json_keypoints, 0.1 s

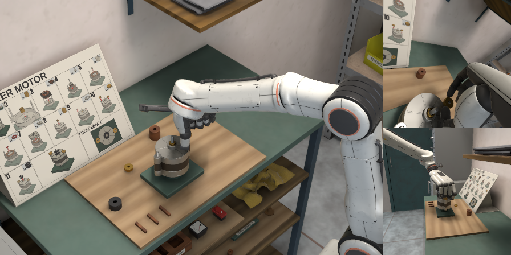R 640 -66 125, 1 -2 -100, 53 -85 3, 14, tips 23 41 154, 25 91 156, 9 61 97, -14 57 86, -31 58 78. Camera -165 944 1325, 46 -59 -67, -78 -63 2
{"arm": {"points": [638.2, -62.9, 244.9, 630.6, -51.4, 124.4, 648.6, -80.1, 125.3], "thumb": [23.2, 40.9, 154.4], "index": [24.5, 90.7, 156.3], "middle": [9.1, 61.4, 97.4], "ring": [-14.1, 57.0, 86.2], "little": [-31.1, 57.6, 77.8]}}

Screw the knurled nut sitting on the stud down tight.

{"arm": {"points": [637.4, -64.1, 244.8, 628.4, -54.3, 124.5, 649.7, -79.4, 125.3], "thumb": [24.0, 42.2, 154.7], "index": [24.2, 90.9, 156.3], "middle": [9.1, 62.1, 104.3], "ring": [-14.2, 57.1, 89.3], "little": [-29.8, 55.6, 81.6]}}
